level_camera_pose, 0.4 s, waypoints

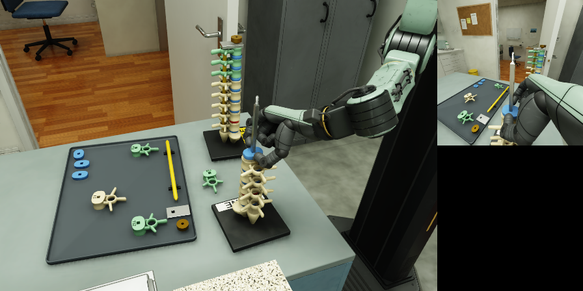R 74 473 595, -58 81 -10, -33 -12 94, 12, tips 23 35 129, 24 78 131, 8 53 82, -14 50 73. Base. Camera 686, 0 60 80, 100 0 0
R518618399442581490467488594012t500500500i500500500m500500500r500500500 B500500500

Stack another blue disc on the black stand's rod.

R518620399443581490467488594012t500499500i500501500m500500498r500500499
